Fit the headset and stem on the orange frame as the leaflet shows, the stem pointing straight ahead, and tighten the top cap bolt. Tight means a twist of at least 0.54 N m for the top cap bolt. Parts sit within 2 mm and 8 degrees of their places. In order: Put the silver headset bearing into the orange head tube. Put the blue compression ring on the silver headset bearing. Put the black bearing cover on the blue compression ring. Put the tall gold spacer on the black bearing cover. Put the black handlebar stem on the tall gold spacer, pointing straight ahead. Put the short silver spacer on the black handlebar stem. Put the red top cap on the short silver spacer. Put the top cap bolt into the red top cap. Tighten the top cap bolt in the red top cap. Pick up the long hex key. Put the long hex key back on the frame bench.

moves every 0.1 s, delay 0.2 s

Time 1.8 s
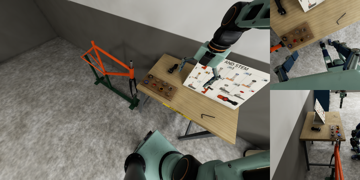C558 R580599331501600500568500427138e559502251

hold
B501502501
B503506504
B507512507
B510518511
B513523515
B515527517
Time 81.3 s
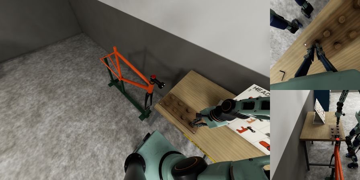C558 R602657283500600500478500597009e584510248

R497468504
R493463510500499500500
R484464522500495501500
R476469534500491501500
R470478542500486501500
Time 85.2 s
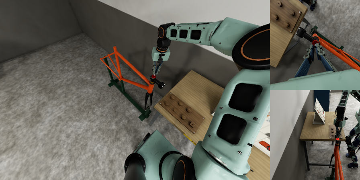C558 R540627371500600500400500495009e571532293

R499505500
R499505500
R500505500
R500505500
R499505500
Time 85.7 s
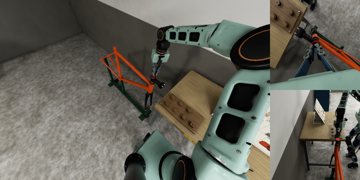C558 R540630371500600500400500495009e571533294

R499505499
R500506499
R500506500
R500506500
R499505500
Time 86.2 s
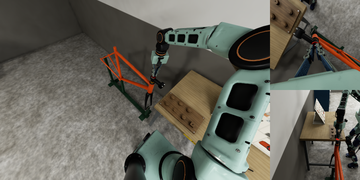C558 R539632371500600500400500495009e571534294

R501504499
R501500499
hold
hold
hold
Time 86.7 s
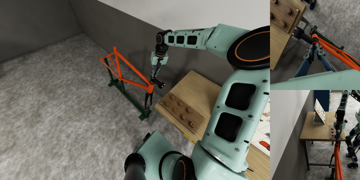C558 R539634371500600500400500495009e571534295

hold
hold
R501500499500514500500
R501501499500529499500
R501501499499544499500
R501501499499554500500
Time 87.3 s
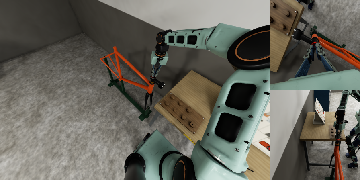C558 R539634371499600500400499509009e571534294

R501501499499560500500
R501502499499560499500
R501502499499561499500
R501502499499561499500
R502502499499561499500
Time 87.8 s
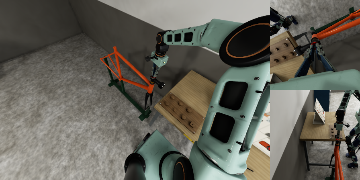C558 R539634371500600501455499589009e563529294

R502502499499561500500
R502502499499561500500
R501502499498562500500
R501502498498561499500
R501502498499561499500
